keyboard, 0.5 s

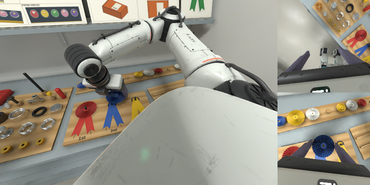R -115 338 320, 6 89 44, 99 0 -12, 98. L -367 167 -43, 0 100 0, 35 0 94, 128. Base. Head -52 46. Camera 415, 0 72 70, 100 0 0

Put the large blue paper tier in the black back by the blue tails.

R> a23 f12 s21 q1 x3
